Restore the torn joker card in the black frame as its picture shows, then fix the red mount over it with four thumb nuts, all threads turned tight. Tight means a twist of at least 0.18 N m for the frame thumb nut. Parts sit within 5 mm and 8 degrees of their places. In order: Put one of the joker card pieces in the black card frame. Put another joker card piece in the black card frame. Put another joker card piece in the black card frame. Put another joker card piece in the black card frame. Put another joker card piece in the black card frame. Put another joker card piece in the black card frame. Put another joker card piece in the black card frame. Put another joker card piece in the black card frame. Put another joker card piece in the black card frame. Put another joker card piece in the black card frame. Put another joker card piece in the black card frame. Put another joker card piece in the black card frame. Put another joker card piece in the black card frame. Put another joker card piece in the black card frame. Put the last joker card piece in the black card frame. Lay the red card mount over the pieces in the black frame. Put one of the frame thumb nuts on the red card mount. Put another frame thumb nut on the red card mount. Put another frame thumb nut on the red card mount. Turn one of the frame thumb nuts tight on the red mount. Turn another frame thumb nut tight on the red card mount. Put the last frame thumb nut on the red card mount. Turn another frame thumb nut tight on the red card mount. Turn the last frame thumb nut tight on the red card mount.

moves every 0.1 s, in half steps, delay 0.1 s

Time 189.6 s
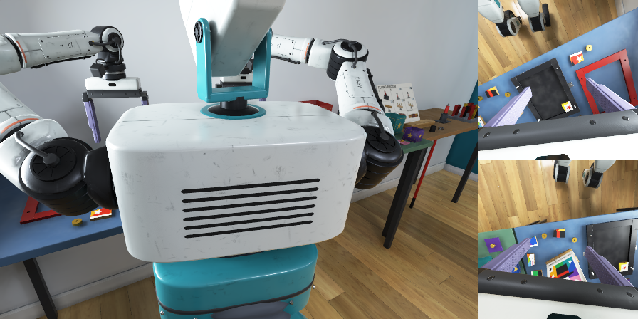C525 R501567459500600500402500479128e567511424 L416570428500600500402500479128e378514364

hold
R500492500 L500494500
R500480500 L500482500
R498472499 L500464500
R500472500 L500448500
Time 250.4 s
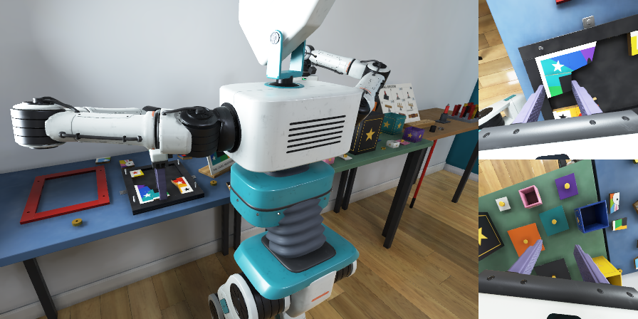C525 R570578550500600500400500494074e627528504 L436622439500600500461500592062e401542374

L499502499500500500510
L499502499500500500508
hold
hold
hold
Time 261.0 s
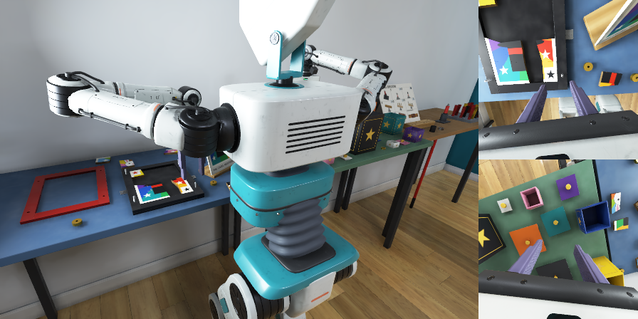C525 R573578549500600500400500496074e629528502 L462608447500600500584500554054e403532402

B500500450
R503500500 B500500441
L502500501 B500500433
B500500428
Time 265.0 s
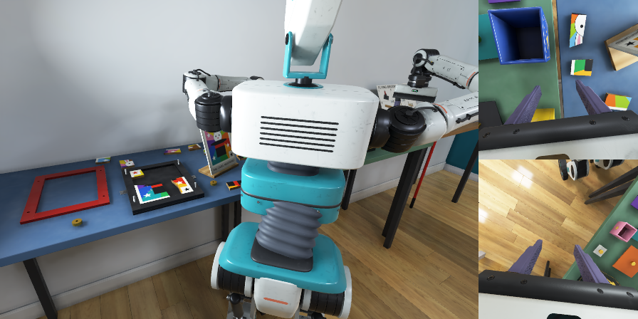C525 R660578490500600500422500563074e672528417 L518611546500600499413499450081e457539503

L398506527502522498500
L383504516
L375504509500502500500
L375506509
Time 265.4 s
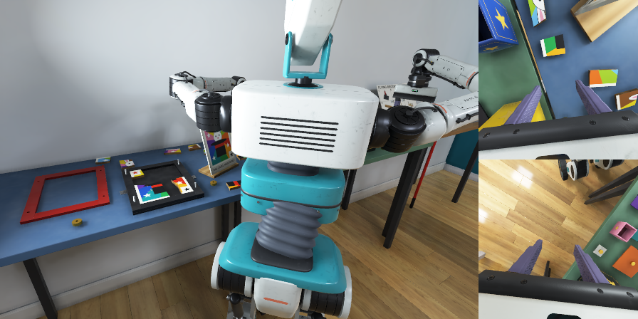C525 R660578490500600500422500563074e672528417 L495612552501600500407501463081e445541498

L373506509
L373506509e450500463
L373506509
L377504509
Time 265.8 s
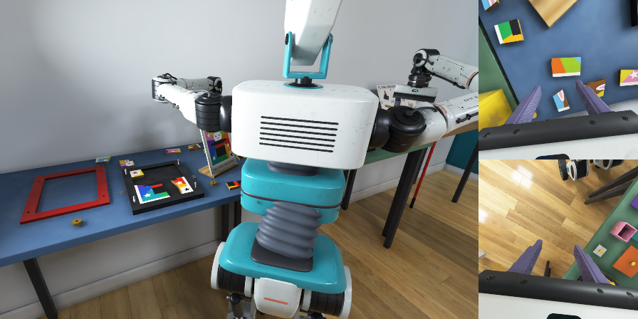C525 R660578490500600500422500563074e672528417 L467613554501600500407500464081e432543489

L389508508
L407514507
L444526503
L478532501
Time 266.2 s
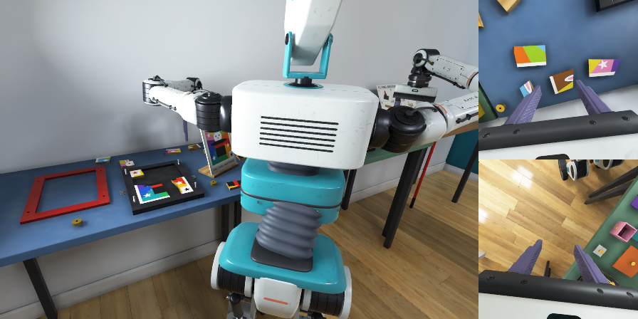C525 R660578490500600500422500563074e672528417 L445616555501600500407501464081e425544483

L496522500
L500508500
hold
hold
L500512502500500500489
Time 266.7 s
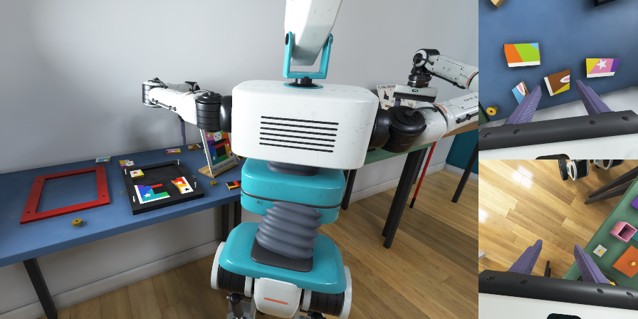C525 R660578490500600500422500563074e672528417 L444620555500600500407500464081e425546483

L500522502
L500526500
L500522500
L500514500
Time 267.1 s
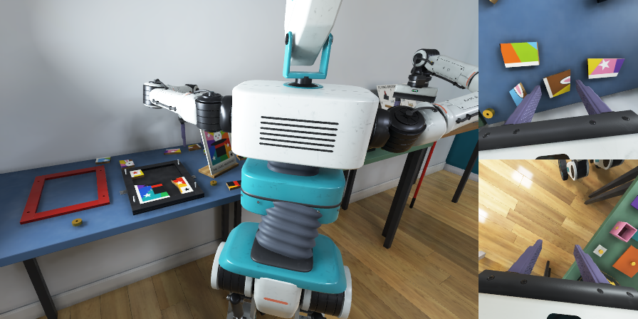C525 R660578490500600500422500563074e672528417 L444624556500600500407500464080e425547483

hold
hold
L500498502500500500484
hold
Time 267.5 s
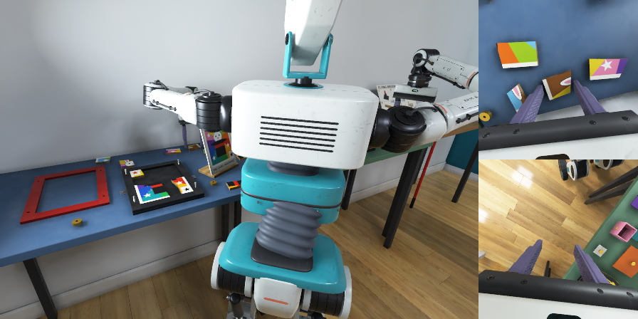C525 R660578490500600500422500563074e672528417 L444625556500600500407500464070e425548484

L500500500
hold
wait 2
L500478500
L498456498500498500500
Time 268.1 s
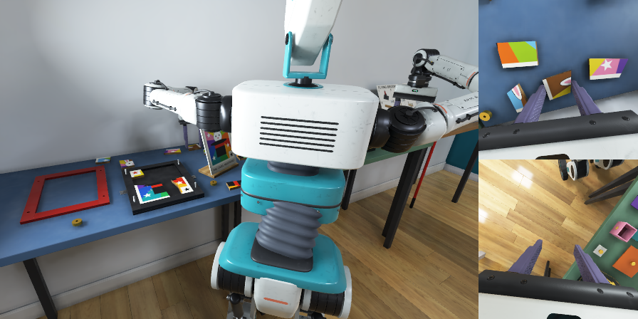C525 R660578490500600500422500563074e672528417 L444625556500600500407500464060e425548484

L495442486500492500500
L488444469500482500500
L475464443500466500500
L462488416498450500500
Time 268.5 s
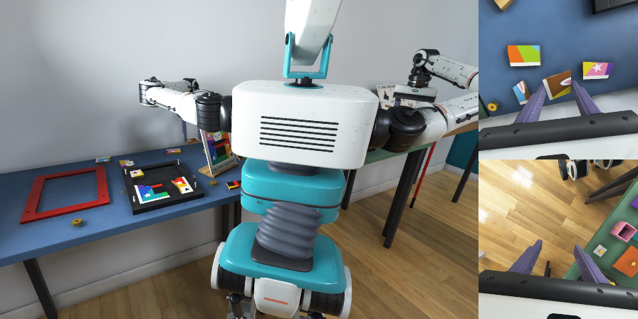C525 R660578490500600500422500563074e672528417 L442614552500600500410500457060e422545480

L457498404498444500500
L457500402498442500500
L459502402498442498500
L459502402498442498500
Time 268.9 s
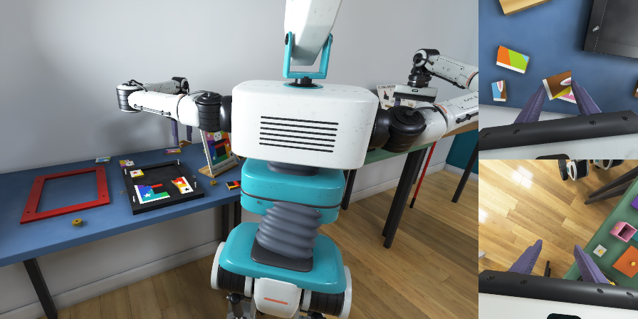C525 R660578490500600500422500563074e672528417 L434613533499600501433500425060e410546461

L457500400498442500500
Re500500500 L457500400498442500500e481524399
L457500402498442498500
L457502402498442498500
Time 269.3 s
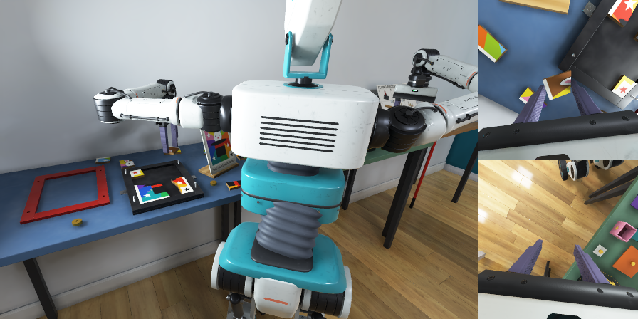C525 R660578490500600500422500563074e672528417 L424612511499600501472501404060e404550439

L457502400498442500500
L459502404498444500500e513524403
L462508416498450500500
L470518430498460500500
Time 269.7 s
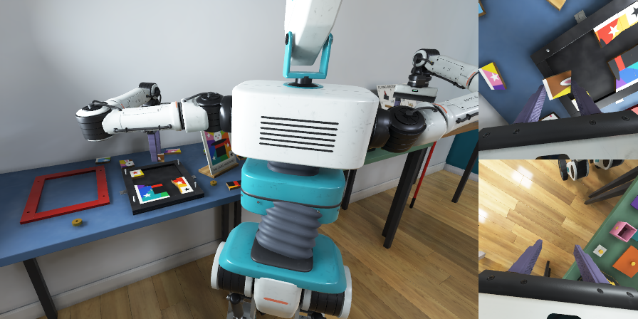C525 R660578490500600500422500563074e672528417 L415613490500600501515501401060e405555416

L482530457498476500500
L493538484498490500500
L498526498
Le500506498
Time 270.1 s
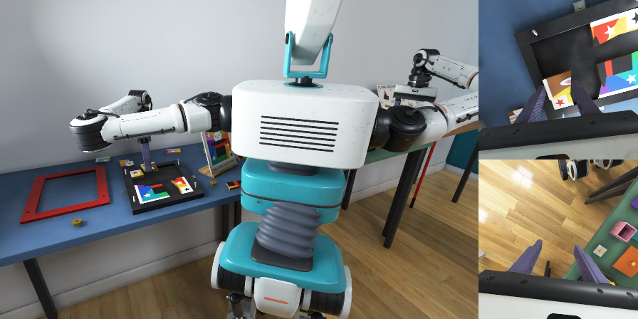C525 R660578489500600500422500563074e672528417 L411619480500600500535499406060e408556405

hold
hold
L500500502
L500504502
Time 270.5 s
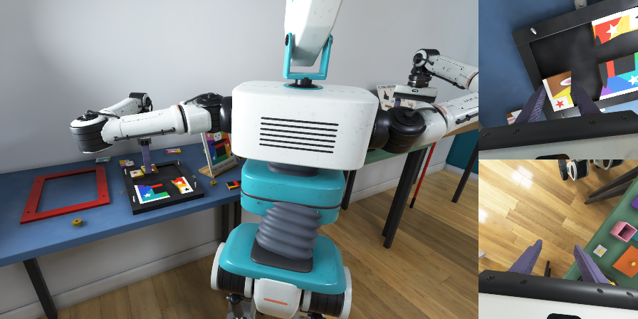C525 R660578490500600500422500563074e672528417 L411620480500600500535500406060e408557405

L500506504
L500508502
L498508500
L496508500
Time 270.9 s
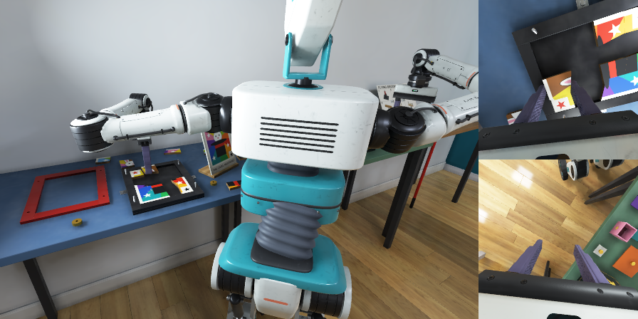C525 R660578490500600500422500563074e672528417 L411621481500600499535499406060e408557406

L494506502
hold
hold
L498500502502500502510
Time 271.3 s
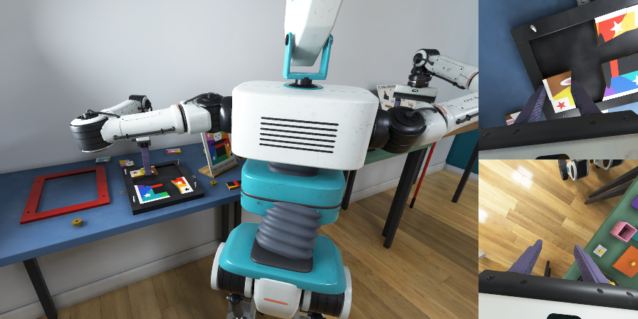C525 R660578490500600500422500563074e672528417 L410622481501600499535499406060e408557406

L500500502502500502507
hold
L500500502500500500500
hold
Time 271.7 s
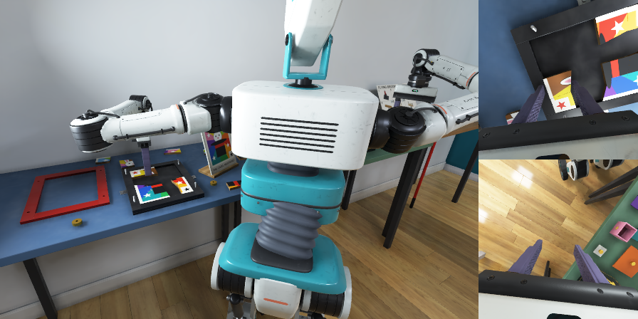C525 R660578490500600500422500563074e672528417 L410622481500600500535500406067e408557405

hold
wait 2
L498480500
L496462500500494500510
L490462505500472500500e498502508
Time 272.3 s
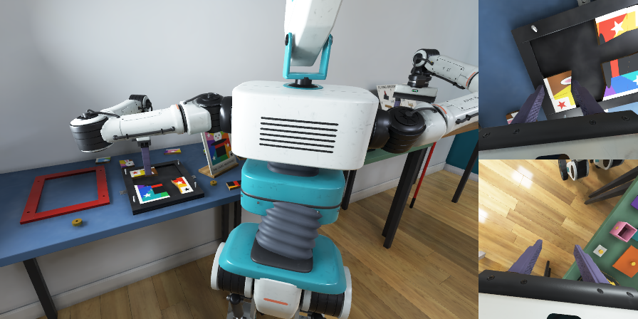C525 R660578490500600500422500563074e672528417 L410621481500600500535500406067e408556406

L479472511500448500500e497508514
L467486514500428500500e495500516
L463498516500414500500e495500516
L461500516500410500500e495502520
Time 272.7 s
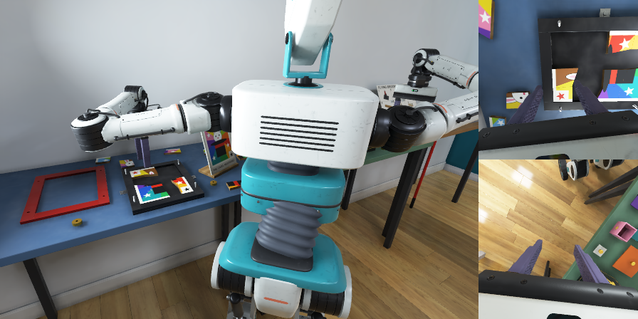C525 R660578490500600500422500563074e672528417 L406614483500600500565500424077e407557408

L461500518500408500500e495498520
L461500518500408500500e495498520
L461500518500408502500e495498522
L461500518500408502500e495498522
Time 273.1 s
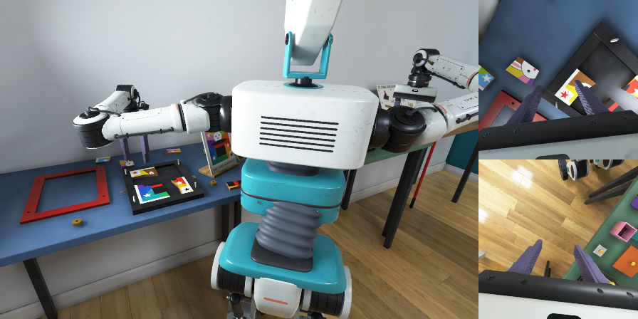C525 R660578490500600500422500563074e672528417 L397614486501600500599499484077e406557413

L459500516502408500500e497502518
L459500516502410500500e497500520
L461500516500410502500e497498522
L461500518500408502500e497498524
